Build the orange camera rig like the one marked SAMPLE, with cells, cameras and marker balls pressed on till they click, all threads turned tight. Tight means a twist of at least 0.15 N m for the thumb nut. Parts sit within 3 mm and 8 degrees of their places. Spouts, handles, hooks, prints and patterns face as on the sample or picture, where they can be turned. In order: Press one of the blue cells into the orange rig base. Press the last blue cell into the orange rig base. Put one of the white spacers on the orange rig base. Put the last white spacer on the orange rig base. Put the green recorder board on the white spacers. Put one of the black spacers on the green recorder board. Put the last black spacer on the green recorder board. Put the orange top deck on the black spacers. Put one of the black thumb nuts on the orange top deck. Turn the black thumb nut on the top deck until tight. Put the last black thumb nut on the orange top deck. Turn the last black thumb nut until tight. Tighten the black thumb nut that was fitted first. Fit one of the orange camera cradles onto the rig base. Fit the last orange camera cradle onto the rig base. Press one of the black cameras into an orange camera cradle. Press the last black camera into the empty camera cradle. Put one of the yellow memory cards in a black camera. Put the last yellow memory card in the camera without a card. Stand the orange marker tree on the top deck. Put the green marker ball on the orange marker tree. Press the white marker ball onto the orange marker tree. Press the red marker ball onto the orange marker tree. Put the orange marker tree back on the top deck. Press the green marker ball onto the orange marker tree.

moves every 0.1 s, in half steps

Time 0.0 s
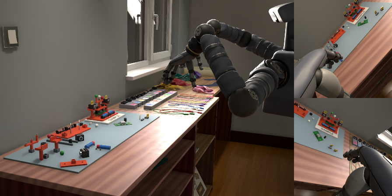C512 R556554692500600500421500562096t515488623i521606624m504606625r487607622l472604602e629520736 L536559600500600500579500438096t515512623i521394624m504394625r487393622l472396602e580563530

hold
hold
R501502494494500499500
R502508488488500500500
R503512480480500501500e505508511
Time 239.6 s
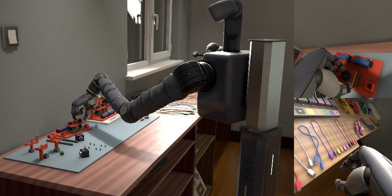C512 R594586798509600502490499599013t515527624i515566626m507544574r490540566l478539560e658565733 L419620680500600500596500529016t515475624i516431626m506457574r490460566l479461560e485596623

L498500504t500496500i500505500
Lt500496500i500505500
L502500502500512500500i500506500
L502500498500554500500t500497500i500501499
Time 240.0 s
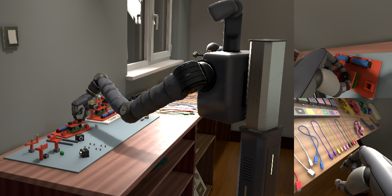C512 R594586798509600502490499599013t515527624i515566626m507544574r490540566l478539560e658565733 L418620681500600500598500521009t515470624i515435626m506457574r490460566l479461560e485596623

L502502496500598498500t499501500i500503499
L503502494502618498500t500494498i501511497r500500499l500500499
L501500496502620500500t501487496i503518495m500500497r500500497l500500497e471510414
L501500496502620500500t502483495i504522493l501500497
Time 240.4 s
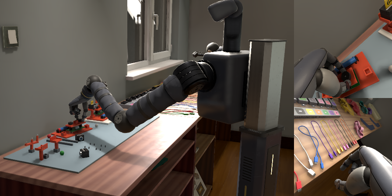C512 R594586797509600502490499599013t515527624i515566626m507544574r490540566l478539560e658565733 L418620680500600499581500441008t516469624i516437626m506457572r490460564l478461558e480602606

L501500496500618500500t501482494m500500497r500500497
L498500498500614498500m500500497r500500497l501499498
L498500500502608498500i502519493m500500497l500500498e465442508
L498498500502574498500m500500497r500500497l500500498
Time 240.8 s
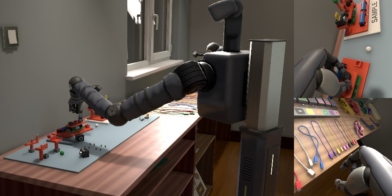C512 R594586798509600502490499599013t515527624i515566626m507544574r490540566l478539560e658565733 L418620680500600500515500401007t516470624i515438626m506457569r491460561l479460555e473593602

L498498498502530498500m500500497r500500497l500500498e486474502
hold
L498498498500500500500t502482494m500500497r499499498l500499498
hold
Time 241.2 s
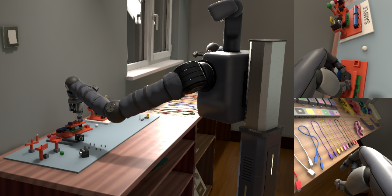C512 R594586798509600502490499599013t515527624i515566626m507544574r490540566l478539560e658565733 L418620680500600500508500400007t516470624i515438625m507456565r490460558l479459553e471590602

Lt502485496i503516495m500500498
L502498500t500494498i501507498m500500501r501500500
L504498502t499500500i500499500r501501501l500501501
L504496502t500502500i500498500
L502490500500498500500t500503500i499497500
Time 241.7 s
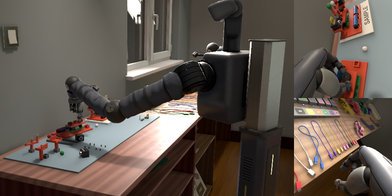C512 R593586797509600502490499599013t515527624i515566626m507544574r490540566l478539560e658565733 L418620680500600500508500400011t515472624i515436626m507456566r491460558l478460553e471590602

L504486501500464500500t501503500i500496500e520532505
L502484498500418500500t500504500i499495500m500500502r500500502l500500502e539560507
L502492496500388500500t500503500i500496500m500500505l501501504e543560510
L500494498500378500500r499499505e536540521
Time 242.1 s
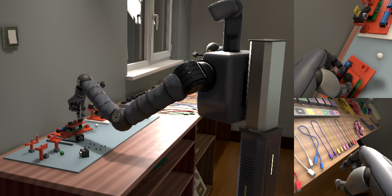C512 R594586797509600502490499599013t515527624i515566626m507544574r490540566l478539560e658564733 L419617680500600500564500423017t515476624i515431626m507457569r491460560l479461556e478599603

L502500500500378500500m500500505l500500504
L502500502498378500500m500501503l500500502
L499502504498376502500m500500502r500500502l500500502
L498504504498378502500m500499502r500500502e519464589
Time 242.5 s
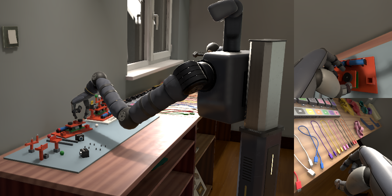C512 R594586798509600502490499599013t515527624i515566626m507544574r490540566l478539560e658565733 L419618681501600501600499501018t515476624i515430626m507457573r490460564l479461559e484601615

L498510502498414502500
L498516500498460502500
L500516498
hold
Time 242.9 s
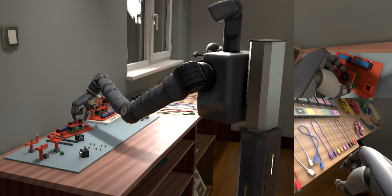C512 R594586798509600502490499599013t515527624i515566626m507544574r490540566l478539560e658565733 L419620681500600500596500529018t515476624i515430626m507456574r490460566l479461560e486597624

hold
hold
L500500498t500496500i500506500
hold
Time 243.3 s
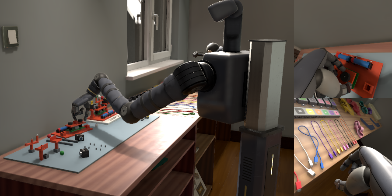C512 R594586798509600502490499599013t515527624i515566626m507544574r490540566l478539560e658565733 L419620680500600500596500529015t515475624i515433626m507456574r490460566l479461560e486597624

Lt500496500i500506499
L502500498500510500500t500496500i501507499
L502500498500550500500i500501500
L502502498500594500500t500496500e482534421
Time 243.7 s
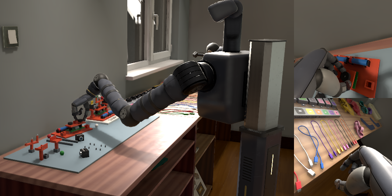C512 R594586798509600502490499599013t515527624i515566626m507544574r490540566l478539560e658565733 L419620680500600500600500505010t515471624i515435626m507456574r490460566l479461560e485599620

L502502496500616500500t499501500i500502499
L501500496500620498500t500495499i501509498m500500499l500500499
L498500498500620498500t501488496i503516495m500500497r500500497l501500497
L498500500502618498500t502483494i504521493
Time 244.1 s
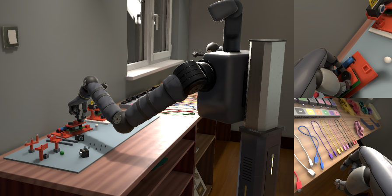C512 R593586798509600502490499599013t515527624i515566626m507544574r490540566l478539560e658565733 L419621680500600498568499427008t515469624i515436625m507456572r490460564l479461558e479601603

L498500500502614498500m500500497r500500497
L498500502502610498500t501483495m500500497r500500497l501500497e463442503
L498498502502580500500m500500497
L500498500502536500500m500500497r500500497e485472504
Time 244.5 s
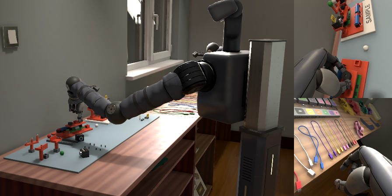C512 R594586798509600502490499599013t515527624i515566626m507544574r490540566l478539560e658565733 L418621680499600500509500400008t516469624i517437625m507456569r490460561l479461555e472592603

Li502518494m500500497r500500497l500500498
hold
Lm500500497r500499497l500499498
hold
Lt501488497i501512497r500500499
L504498502t500497499i500503499m500500501r500501501l500501501
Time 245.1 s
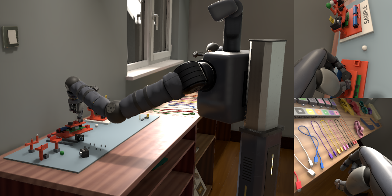C512 R594586798509600502490499599013t515527624i515566626m507544574r490540566l478539560e658564733 L418620680500600500508500400008t516469624i516437626m507456565r491459557l479460552e472591602

L506498503t500501500i500499500m500500502
L504494501t500502500i500497500
L502488500500488500500t501503500i501497500
L502484498500448500500t500504500i500495500m500500501r500500501l500500501e514530486
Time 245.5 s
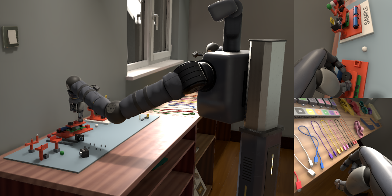C512 R594586798509600502490499599013t515527624i515566626m507544574r490540566l478539560e658564733 L419619680500600500511500401012t516472624i516434626m507456566r491460558l479461553e472591602

L502486496500408500500t500504500m500501503r500500503l500500502
L502492498500390500500m499501505r500500503l500499504
L502496500500386500500i499499500m499500506l500500503
L502500502500382500500r500500502l500500503
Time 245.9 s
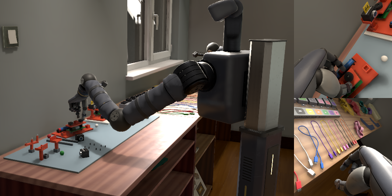C512 R594586797509600502490499599013t515527624i515566626m507544574r490540566l478539560e658564733 L419617680500600500575500434017t515476624i516430626m506457571r491460561l478461556e477599601

L501500504500378500500m500500502r500500502l501501502
L499502504500378500500m500500502l501500502
L498506502498384500500r500500502
L498512502498422502500l500500501
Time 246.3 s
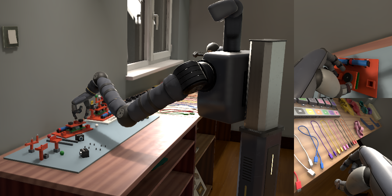C512 R594586798509600502490499599013t515527624i515566626m507544574r490540566l478539560e658564733 L419618680501600501599499515018t515476624i515430626m506457574r491460564l479461559e483597618

L500518500498468502500r499500502l500500501
L500514498
L500506498
Lr500499501
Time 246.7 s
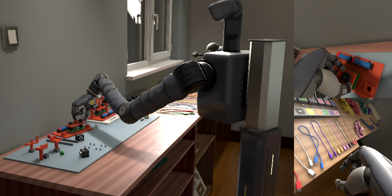C512 R594586797509600502490499599013t515527624i515566626m507544574r490540566l478539560e658564733 L419620680500600500596500529018t516476624i515430626m506457574r490460565l479461559e484596621

hold
hold
hold
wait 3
L502500500t500495500i500506500
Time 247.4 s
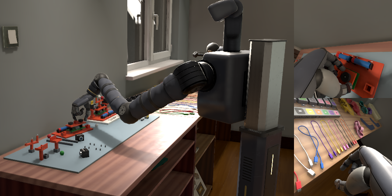C512 R594586798509600502490499599013t515527624i515566626m507544574r490540566l478539560e658564733 L419620680500600500596500528018t516476624i515430626m506457574r490460566l479461560e484597621

hold
Li500507500
L502500500500508500500t499496500i500507500
L502502498500548498500t499496500i500507500
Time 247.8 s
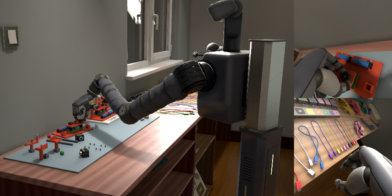C512 R594586798509600502490499599013t515527624i515566626m507544574r490540566l478539560e658564733 L419620680500600500596500526010t515471624i515435626m506457574r490460566l479461560e484597621

L502504498500594498500i500502499
L501506496500616500500i501508498
L501508496500622500500t499491497i502515495m500500498r500500498l500500498e471508412
L498508498500620500500t499484495i504522493m500500497r500500497
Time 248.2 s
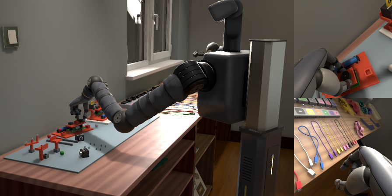C512 R594586797509600502490499599013t515527624i515566626m507544574r490540566l478539560e658564733 L419621680500600499588500453009t518470625i515436626m506456574r490460566l479461559e480601604

L498508498500618498500t498482494i504523492m500500497l501500497
L498506500500614498500m500500497r500500497
L498508502500610498500t496482494m500500497r500500497l501499497
L498506502502582498500t495482494m500500497
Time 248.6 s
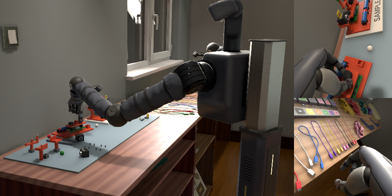C512 R594586797509600502490499599013t515527624i515566626m507544574r490540566l478539560e658565733 L418621680499600500518500402007t520469624i515438626m506456570r490460561l479460555e473594600

L502506502502540498500t494483494i504522492m500500497r500500497l500500498
Lt493483494m500500497l500500498
Lm500500497r500499497l500500498
Lt495484495i504520493r500500498
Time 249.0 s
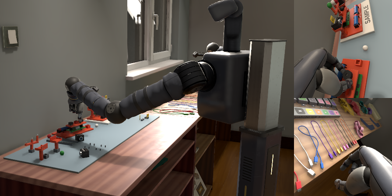C512 R594586797509600502490499599013t515527624i515566626m507544574r490540566l478539560e658565733 L418621680499600501509501400007t520469624i515438626m506456567r490459558l479460553e472591602

L506502501t497492498i502510497m500500499r500500499
L512500502t501500500i500499500m500500502r500501501l500500501
L512496502t500501500i499498500m500500502
L508492501498500500500t500502500i500498500
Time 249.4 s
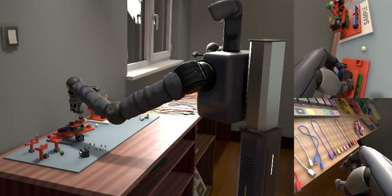C512 R594586797509600502490499599013t515527624i515566626m507544574r490540566l478539560e658565733 L419620680500600500509500400010t521471625i515436626m506456568r490460559l478460554e472592601

L504486501498474500500t499504500i500497500
L502482500500432500500t498507500i500493499m500500502r500500502l500500502
L502488498500404500500t497506500i500494499l500500503
L502494498500398500500t496502500m500500502r500499504l500500503
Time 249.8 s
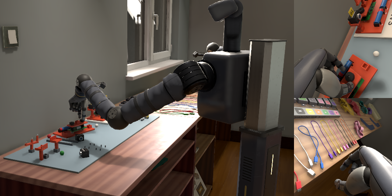C512 R594586797509600502490499599013t515527624i515566626m507544574r490540566l478539560e658565733 L420618680500600499548500412019t519477625i515430625m506456569r490460561l478460555e474596598

L502500502500396500500i500499500m500500502r500499504l500500503
L499506504500396500500t498499500i500501500m500500502
L498510504500422500500m500500502
L498516502500462500500t499500500m500500502r500500502l501500501
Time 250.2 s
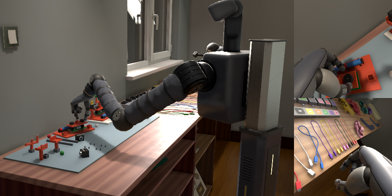C512 R594586798509600502490499599013t515527624i515566626m507544574r490540566l478539560e658565733 L420619681500600500594500466019t516476625i515430625m506456572r490459564l478460558e478600605

L498516498m500500502
hold
Lm500500502l500501501
hold
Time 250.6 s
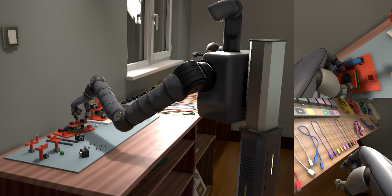C512 R594586798509600502490499599013t515527624i515566626m507544574r490540566l478539560e658565733 L420621680500600500594500467019t516477625i515430625m506456574r490460566l479461559e479600606

Lt499499499
L500494500
L500486500
L500474500t499499500e490488499
